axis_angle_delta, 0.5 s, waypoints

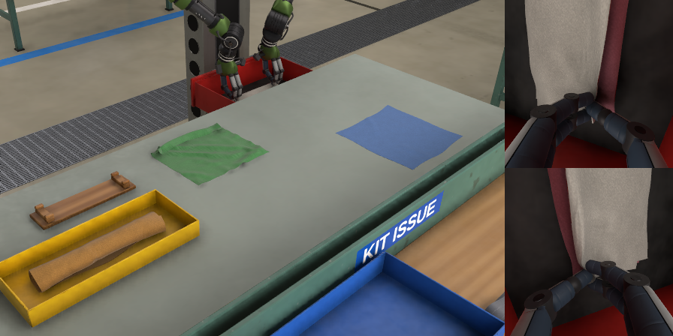R 139 -156 695, 31 0 -95, 95 -1 31, 0, tips 0 -4 144, 12 4 146, -12 5 145. L 140 62 694, 31 0 -95, -95 1 -31, 0, tips 0 5 144, 12 -3 146, -12 -3 146. Base. Camera 1651 -1557 1724, -59 59 -54, 70 72 2

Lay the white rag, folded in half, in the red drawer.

right position: -0.1 0.0 0.0; rotation: -0.50 0.86 0.00 0.5; gripper: 3.5; thumb: 0.0 -2.2 0.1; index: 0.0 2.0 0.0; middle: 0.0 2.0 0.1
left position: 0.2 -0.1 0.0; rotation: 0.17 -0.99 0.02 0.8; gripper: 3.5; thumb: 0.0 2.1 0.1; index: 0.0 -2.3 0.0; middle: 0.0 -2.2 0.0
base: 0.0 -0.1 0.0
